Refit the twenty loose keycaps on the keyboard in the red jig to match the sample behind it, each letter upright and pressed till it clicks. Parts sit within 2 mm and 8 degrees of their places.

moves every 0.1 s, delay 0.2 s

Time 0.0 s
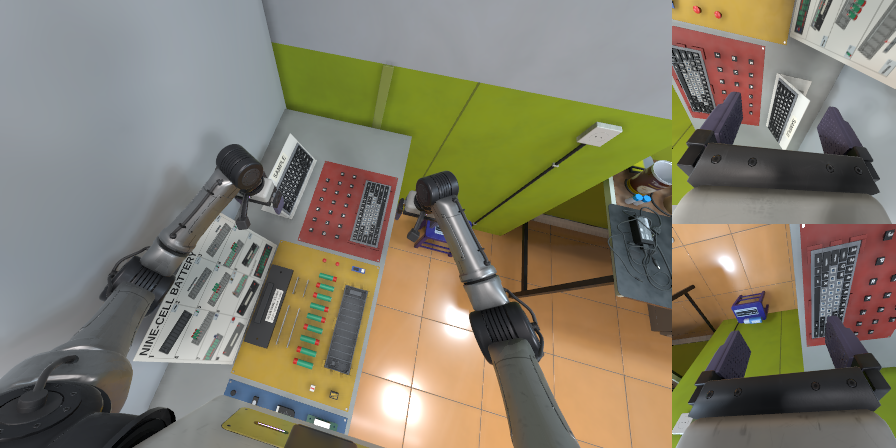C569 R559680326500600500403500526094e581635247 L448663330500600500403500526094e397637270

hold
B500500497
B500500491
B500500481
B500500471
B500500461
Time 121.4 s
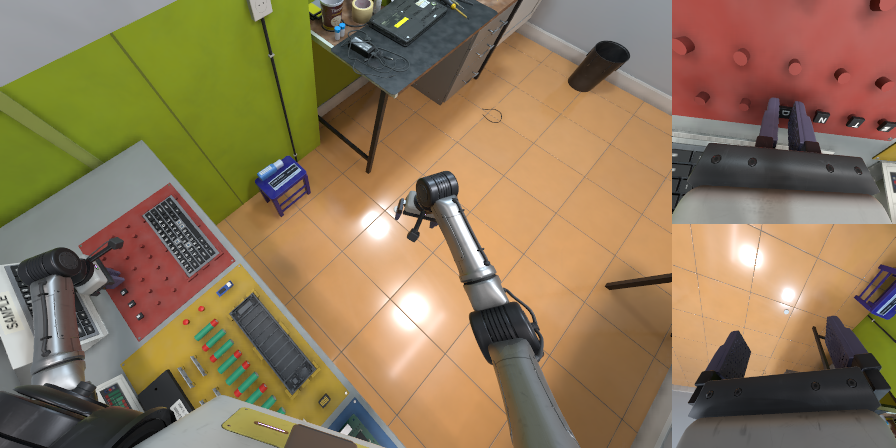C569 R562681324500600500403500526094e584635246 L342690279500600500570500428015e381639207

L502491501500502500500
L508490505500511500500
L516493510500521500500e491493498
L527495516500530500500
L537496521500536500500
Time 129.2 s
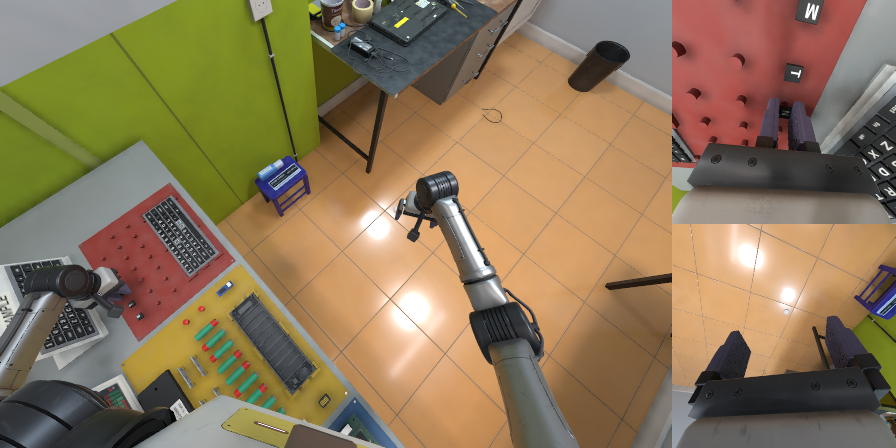C569 R562681324500600500403500526094e584635246 L351688272500600500428500431015e363616195

L525496541
L530497549
L532499554
L533500556
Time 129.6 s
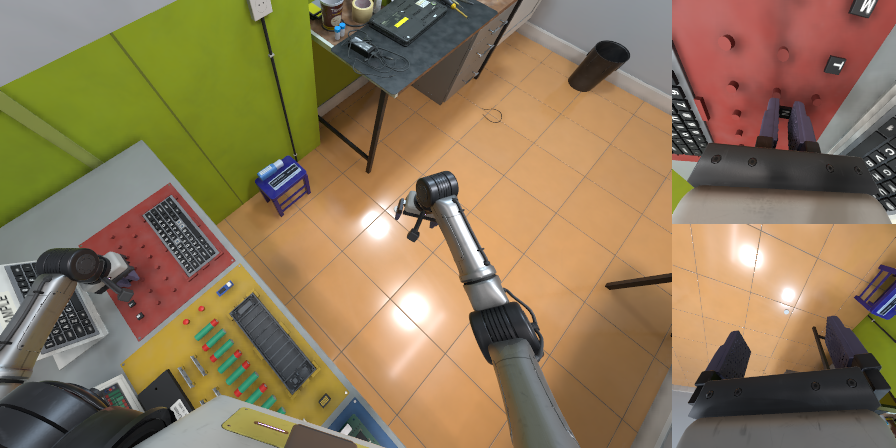C569 R562681324500600500403500526094e584635246 L359685285500600500428500430015e363620209

L533500555
L530501551
L527503545
L521505535
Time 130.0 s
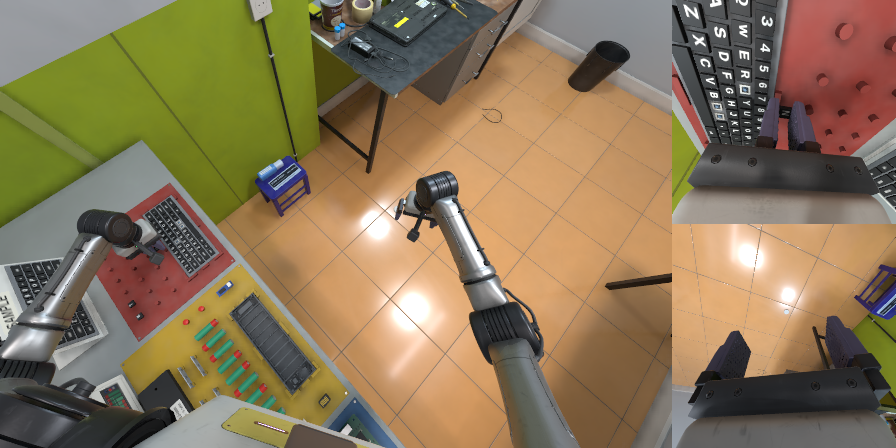C569 R562681324500600500403500526094e584635246 L372686308500600500428499430015e367626230

L516506524
L508505512
L502504504
L500502500
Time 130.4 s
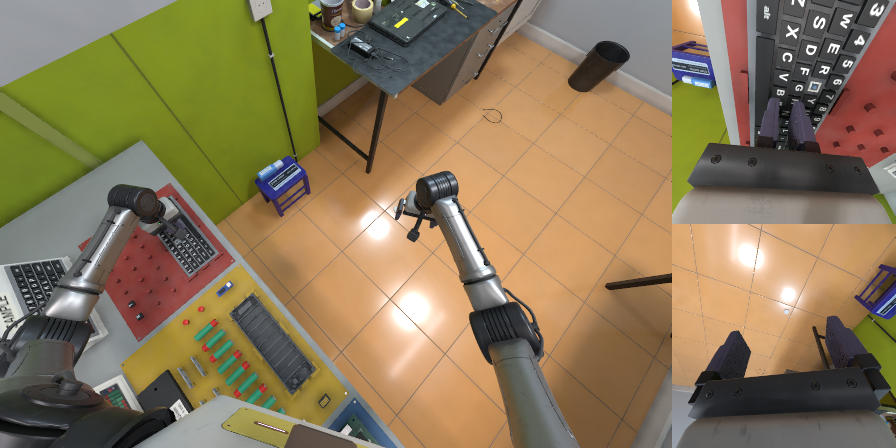C569 R562681324500600500403500526094e584635245 L380688321500600500428500430015e372630241

L500501499
hold
hold
L500502500
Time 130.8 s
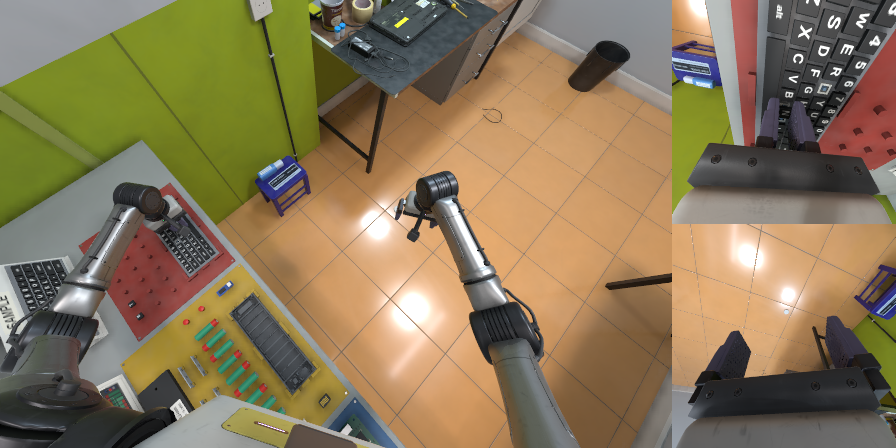C569 R562681324500600500403500526094e584635246 L381688322500600500428500430015e373630241

L500504500
L500504500
L500503500500500500510
L500502500500500500506
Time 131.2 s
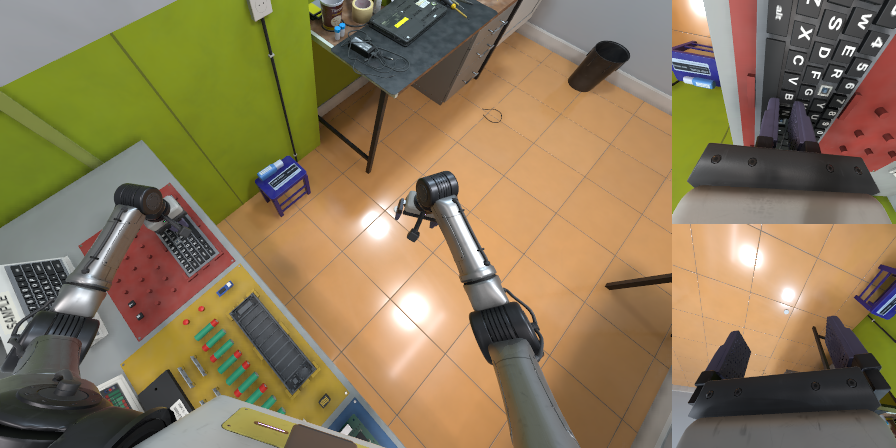C569 R562681324500600500403500526094e584635245 L381689322500600500428500430015e373630241

hold
L500500500
hold
L500498500
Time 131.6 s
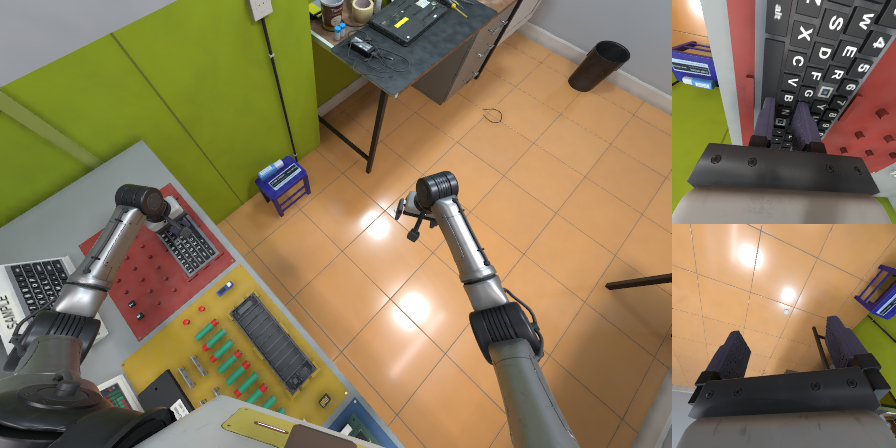C569 R562681324500600500403500526094e584635246 L381690322500600500428500430025e373630241

L500495500500500500479
hold
hold
hold
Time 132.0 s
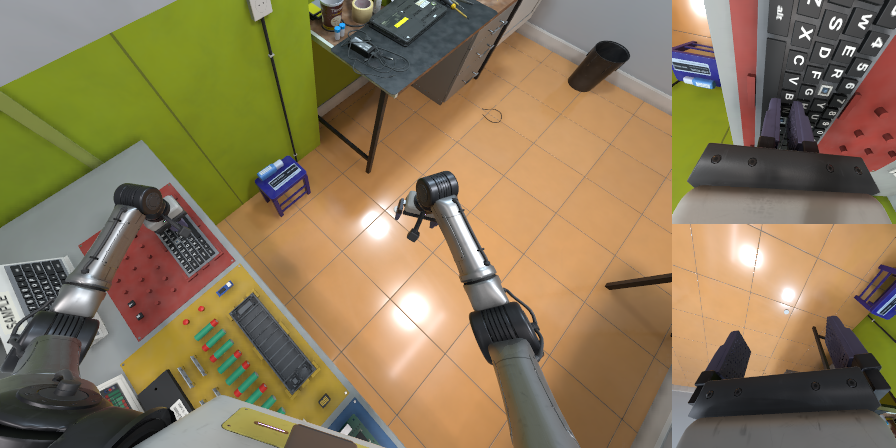C569 R562681324500600500403500526094e584635246 L381688322500600500428500431003e373630241

hold
L500503500
L500506500
L500510500
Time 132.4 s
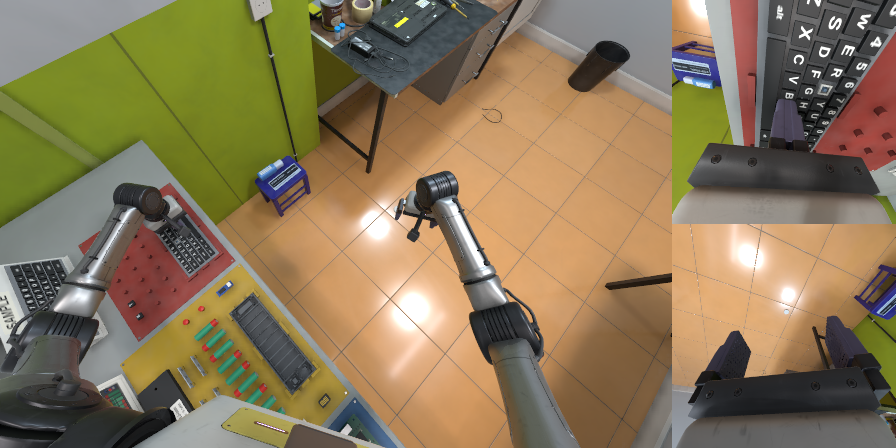C569 R562681324500600500403500526094e584635246 L381689322500600500428500430000e373630241

L500512500
L500512499
L500512499
hold
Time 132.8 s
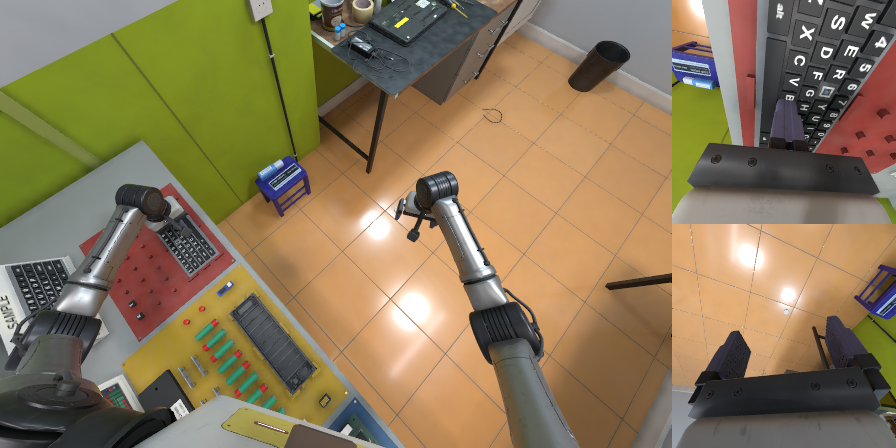C569 R562681324500600500403500526094e584635245 L381690322500600500428500431000e374631242

hold
L500503499
L499494497501500500526
L496490489
L492489479
L486492466
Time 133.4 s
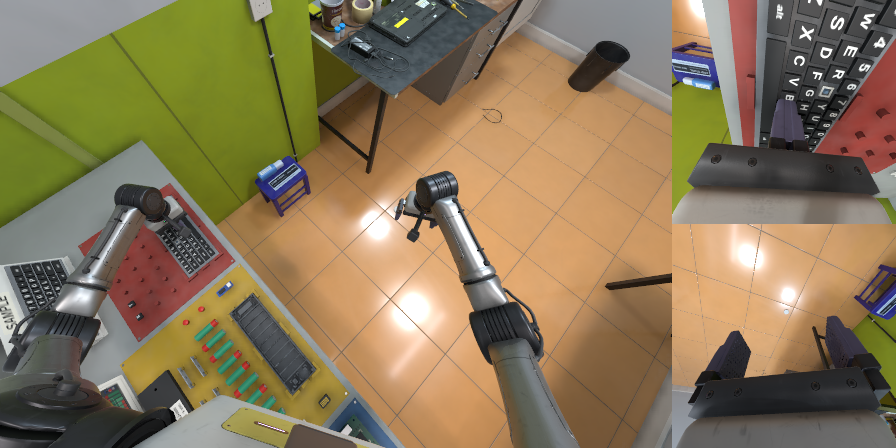C569 R562681324500600500403500526094e584635245 L381688321501600500428501431000e372630239

L482495454
L478498443
L476499437
L476500435
